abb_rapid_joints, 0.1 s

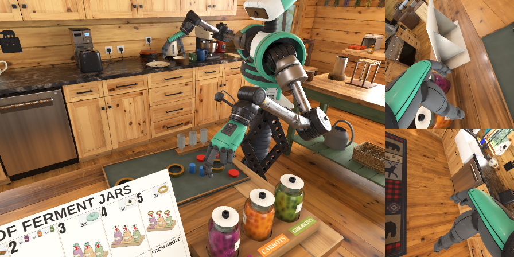R joints 93 64 -72 121 -110 89 -121, 433 -215 1273, 0 0 -100, 100 -7 0, 96, tips 15 -12 123, 21 106 124, 4 106 125, -13 107 122, -28 104 102. L joints -26 41 56 115 39 -87 21, 271 610 1117, 0 0 -100, -72 -69 0, 88, tips 14 5 124, 24 -98 126, 7 -98 126, -10 -41 65, -22 -39 59. Torso joints 420. Base. Camera 371 1212 1547, -3 -89 -46, -100 3 1
T_ROB_R: MoveAbsJ [93.1,64.0,-72.3,121.3,-110.0,89.0,-121.3], vmax, fine, tool0;
T_ROB_R: g_MoveTo 96.0;
T_ROB_R: Set_thumb [15.0,-12.1,123.1];
T_ROB_R: Set_index [21.1,105.7,124.2];
T_ROB_R: Set_middle [4.0,106.3,125.3];
T_ROB_R: Set_ring [-12.5,106.7,121.6];
T_ROB_R: Set_little [-28.1,104.4,102.2];
T_ROB_L: MoveAbsJ [-25.9,41.3,55.8,114.7,39.5,-86.7,20.6], vmax, fine, tool0;
T_ROB_L: g_MoveTo 88.0;
T_ROB_L: Set_thumb [14.5,5.0,124.4];
T_ROB_L: Set_index [23.9,-98.0,125.6];
T_ROB_L: Set_middle [6.6,-98.0,125.6];
T_ROB_L: Set_ring [-10.0,-40.5,65.3];
T_ROB_L: Set_little [-21.9,-39.4,59.0];
Set_torso [420.0];
Set_base [0.0,0.0,0.0];

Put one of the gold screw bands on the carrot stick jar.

T_ROB_R: MoveAbsJ [93.1,64.0,-72.4,121.2,-110.0,89.0,-121.3], vmax, fine, tool0;
T_ROB_R: Set_thumb [14.9,-12.0,123.1];
T_ROB_L: MoveAbsJ [-21.2,44.4,44.4,114.8,33.4,-86.7,31.4], vmax, fine, tool0;
T_ROB_L: g_MoveTo 87.9;
T_ROB_L: Set_thumb [14.5,4.9,124.5];
T_ROB_L: Set_index [23.8,-97.6,125.5];
T_ROB_L: Set_middle [6.6,-97.9,125.5];
T_ROB_L: Set_ring [-10.0,-40.6,65.3];
T_ROB_L: Set_little [-21.7,-39.5,59.2];
Set_base [-0.1,-0.1,0.0];
